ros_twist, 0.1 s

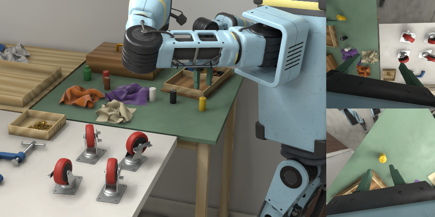R 391 29 957, 0 1 -100, 13 99 1, 49. L 373 312 1154, 14 3 -99, -24 97 -1, 110. Base. Camera -774 1424 1748, 63 -64 -44, -71 -70 1

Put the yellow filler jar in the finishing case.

right_twist: {linear: {x: -0.032, y: 0.022, z: -0.077}, angular: {x: 0.01, y: -0.01, z: 0.05}}
right_gripper: {position: 0.049}
left_twist: {linear: {x: 0.000, y: 0.000, z: 0.000}, angular: {x: 0.00, y: 0.00, z: 0.00}}
left_gripper: {position: 0.110}
cmd_vel: {linear: {x: 0.000, y: 0.000}, angular: {z: 0.00}}
